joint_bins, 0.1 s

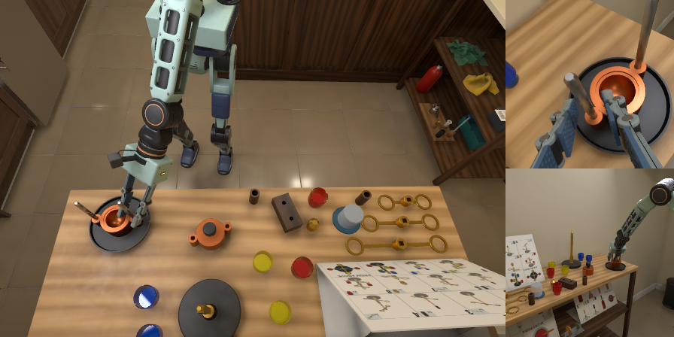R joints -35 53 -28 94 127 -8 96, 716 62 82, 62 -26 -74, -38 -93 0, 34. Torso joints 421. Camera 900 365 774, -48 -3 -88, -18 98 7

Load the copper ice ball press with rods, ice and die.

124 122 126 134 127 127 128 62 128
